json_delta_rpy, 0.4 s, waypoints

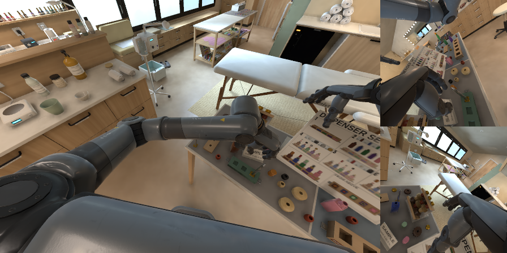R 519 -387 1192, 0 0 -100, 100 9 0, 96, tips 17 -13 122, 29 106 123, 6 107 125, -18 107 121. L 379 -209 1075, 4 -6 -100, 11 99 -6, 32, tips 17 -22 123, 26 -71 124, 6 -71 125, -15 -71 121. Base. Camera 123 12 1523, 60 11 -79, 17 -99 0

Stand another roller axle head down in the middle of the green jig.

{"right": {"position": {"x": 0.2, "y": 0.8, "z": 0.2}, "rotation": {"roll": -0.1, "pitch": 0.0, "yaw": 0.0}, "thumb": {"thumb_x": -0.1, "thumb_y": 0.1, "thumb_z": 0.0}, "index": {"index_x": 0.0, "index_y": -0.1, "index_z": 0.0}, "middle": {"middle_x": 0.0, "middle_y": -0.1, "middle_z": 0.0}, "ring": {"ring_x": 0.0, "ring_y": -0.1, "ring_z": 0.0}}, "left": {"position": {"x": 57.2, "y": 134.3, "z": 25.1}, "rotation": {"roll": 2.1, "pitch": 1.6, "yaw": 20.4}, "grip": 0.34, "thumb": {"thumb_x": 0.1, "thumb_y": 0.3, "thumb_z": 0.0}, "index": {"index_x": -0.3, "index_y": -0.1, "index_z": 0.0}, "middle": {"middle_x": 0.0, "middle_y": -0.1, "middle_z": 0.0}, "ring": {"ring_x": 0.3, "ring_y": -0.1, "ring_z": 0.0}}, "base": {"forward": -0.1, "left": 0.0, "turn_left": 0.0}}
